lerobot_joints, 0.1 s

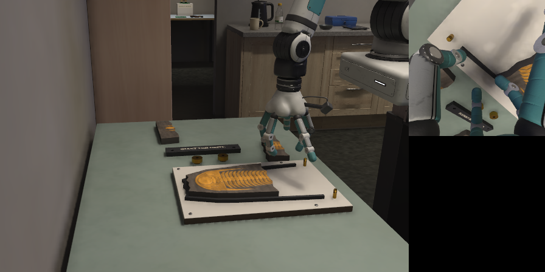R joints -22 24 133 0 23 25, 410 139 926, 1 0 -100, 100 -7 1, 61, tips 0 -38 147, 113 -37 129, 23 31 147, -23 31 147, -113 -37 129. Torso joints 762. Base. Camera 778 1145 1332, -15 -93 -34, -99 16 1
{"j1.pos": -21.5, "j2.pos": 24.1, "j3.pos": 132.9, "j4.pos": 0.0, "j5.pos": 22.6, "j6.pos": 25.5, "grip.pos": 38, "thumb_x.pos": 0.0, "thumb_y.pos": -38.2, "thumb_z.pos": 146.9, "index_x.pos": 113.0, "index_y.pos": -36.6, "index_z.pos": 129.0, "middle_x.pos": 22.8, "middle_y.pos": 31.1, "middle_z.pos": 147.0, "ring_x.pos": -22.8, "ring_y.pos": 30.8, "ring_z.pos": 147.1, "little_x.pos": -112.6, "little_y.pos": -36.8, "little_z.pos": 129.4, "t1.pos": 761.9, "forward.pos": 0.0, "left.pos": 0.0, "turn_left.pos": 0.0}

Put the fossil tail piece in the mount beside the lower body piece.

{"j1.pos": -13.5, "j2.pos": 22.3, "j3.pos": 136.7, "j4.pos": -0.7, "j5.pos": 20.7, "j6.pos": 19.6, "grip.pos": 38, "thumb_x.pos": 0.0, "thumb_y.pos": -38.0, "thumb_z.pos": 146.0, "index_x.pos": 112.8, "index_y.pos": -36.5, "index_z.pos": 129.1, "middle_x.pos": 22.7, "middle_y.pos": 31.6, "middle_z.pos": 147.1, "ring_x.pos": -22.8, "ring_y.pos": 31.4, "ring_z.pos": 147.2, "little_x.pos": -111.9, "little_y.pos": -36.0, "little_z.pos": 129.7, "t1.pos": 761.8, "forward.pos": 0.1, "left.pos": 0.0, "turn_left.pos": 0.0}
